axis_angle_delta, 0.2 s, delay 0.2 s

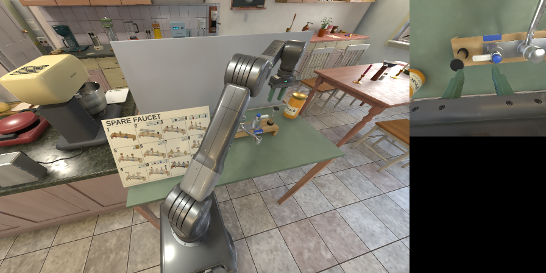R 465 -545 275, 0 -1 -100, 0 100 -1, 48. Base. Head -14 46. Camera -90 -22 662, 68 -16 -72, -24 -97 0

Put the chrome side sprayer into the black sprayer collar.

position: -1.7 7.3 4.7; rotation: 0.88 0.48 -0.02 0.3
base: 0.0 0.0 0.0
